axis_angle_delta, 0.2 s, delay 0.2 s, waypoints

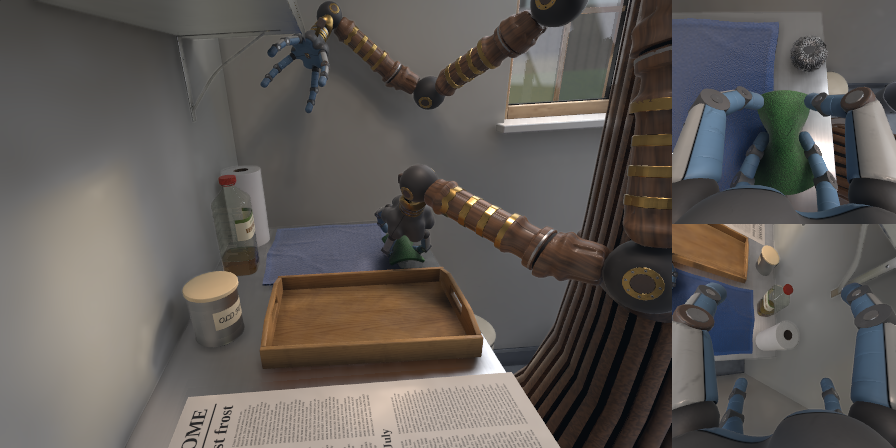R 785 -232 476, 28 69 -66, 93 -37 1, 195, tips 0 -110 179, 109 0 179, 0 109 179, -109 0 179. L 453 -68 51, 16 -63 -76, -55 -70 46, 77, tips 0 52 179, 52 0 178, 2 -44 183, -44 3 183. Camera 403 911 504, 22 -90 -38, -98 -21 -6

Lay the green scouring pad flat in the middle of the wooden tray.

right position: 0.0 0.0 0.0; rotation: -0.61 -0.79 -0.09 0.1
left position: 0.0 0.0 3.5; gripper: 7.6; thumb: 0.0 0.0 0.0; index: 0.0 0.0 0.0; middle: 0.0 0.1 0.0; ring: 0.1 0.0 0.0
